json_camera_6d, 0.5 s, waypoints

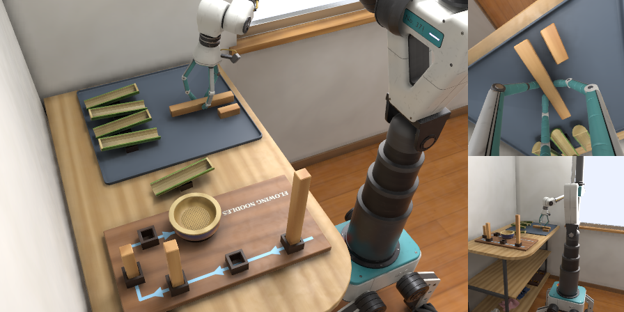R -101 -171 1443, -16 74 66, -58 47 -66, 29, tips 0 -20 198, 21 12 199, -17 8 198. Base. Camera 1726, 0 -70 -71
{"arm": {"position": [-0.101, -0.171, 1.443], "rotation": [0.798, 0.486, -0.356, -0.582, 0.469, -0.664], "gripper": 0.029, "thumb": [0.000, -0.020, 0.198], "index": [0.021, 0.012, 0.199], "middle": [-0.017, 0.008, 0.198]}, "base": [0.000, 0.000, 0.000]}

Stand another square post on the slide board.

{"arm": {"position": [-0.101, -0.201, 1.412], "rotation": [0.797, 0.487, -0.358, -0.583, 0.463, -0.668], "gripper": 0.015, "thumb": [0.000, -0.017, 0.197], "index": [0.010, 0.005, 0.196], "middle": [-0.010, 0.009, 0.197]}, "base": [0.000, -0.001, 0.000]}
